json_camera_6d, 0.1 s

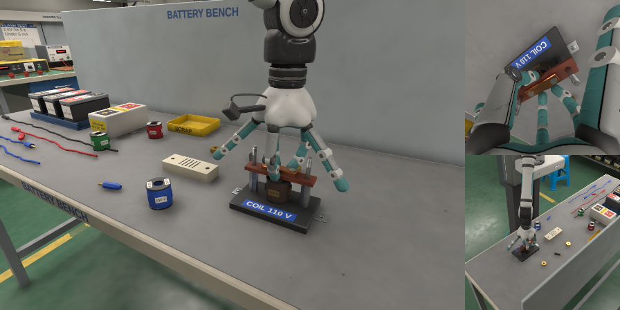R 88 23 484, 0 91 42, 50 -36 78, 32, tips 0 -23 147, 113 -37 129, 14 20 147, -14 20 147, -113 -37 129. Base. Camera 1128, -1 -91 -42
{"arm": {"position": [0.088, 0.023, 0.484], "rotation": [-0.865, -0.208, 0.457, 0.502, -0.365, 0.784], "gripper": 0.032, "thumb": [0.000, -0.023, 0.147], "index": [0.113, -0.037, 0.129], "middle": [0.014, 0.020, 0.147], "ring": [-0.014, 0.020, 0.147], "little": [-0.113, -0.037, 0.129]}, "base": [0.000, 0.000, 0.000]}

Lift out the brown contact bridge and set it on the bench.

{"arm": {"position": [0.087, 0.025, 0.486], "rotation": [-0.865, -0.206, 0.458, 0.502, -0.366, 0.784], "gripper": 0.014, "thumb": [0.000, -0.020, 0.145], "index": [0.112, -0.037, 0.130], "middle": [0.012, 0.017, 0.146], "ring": [-0.012, 0.017, 0.145], "little": [-0.112, -0.036, 0.130]}, "base": [0.000, 0.000, 0.000]}
